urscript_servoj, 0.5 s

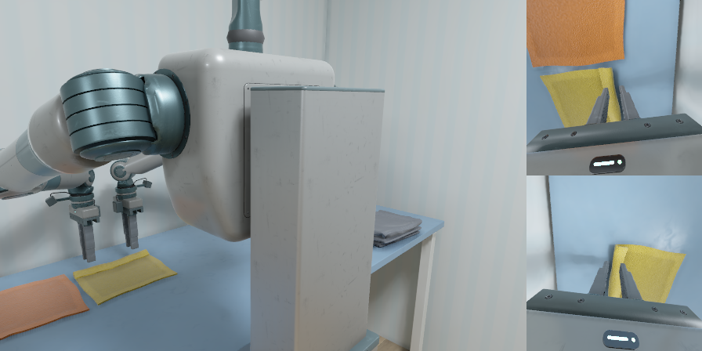R joints 80 9 -110 56 97 -70 -42, 709 -66 55, -7 -1 -100, -100 1 7, 25. L joints 71 11 -88 56 78 -81 -45, 709 77 54, -8 0 -100, 100 -1 -8, 25. Torso joints 815. Base. Camera -443 455 563, 69 -69 -22, -71 -71 1
servoj([1.4009, 0.1518, -1.9215, 0.9787, 1.6855, -1.2162, -0.7389]) # right
rq_move(204) # right
servoj([1.2411, 0.1942, -1.5428, 0.9785, 1.3695, -1.4159, -0.7799]) # left
rq_move(205) # left
set_torso([0.815])
set_base([0.000, 0.000, 0.0000])

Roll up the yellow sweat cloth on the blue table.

servoj([1.3787, 0.1069, -1.8938, 0.8448, 1.7462, -1.2908, -0.8420]) # right
servoj([1.2441, 0.1415, -1.5279, 0.8446, 1.4200, -1.4635, -0.8673]) # left
set_base([0.000, 0.000, -0.0001])
